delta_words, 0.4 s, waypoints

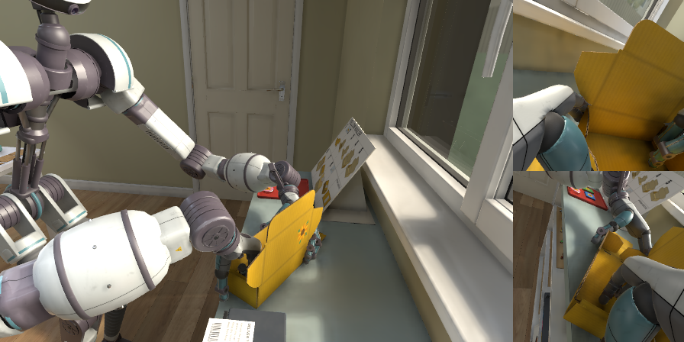R -35 520 559, -4 100 -4, 65 6 76, 46, tips 22 12 153, 22 101 154, 8 55 93. L 83 510 693, -47 56 -68, -82 0 57, 119, tips 20 21 147, 27 -133 149, 6 -126 155. Base. Camera 1346, 1 39 92, 100 -1 0

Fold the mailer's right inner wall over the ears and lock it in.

R left 1 down 12 near 1 tipnear 1 tipleft 1 open 5t500500500i500512500m500500500 L left 3 near 3 cw 1 tipright 1 close 20t501476506i502525509m500527498 B500500500
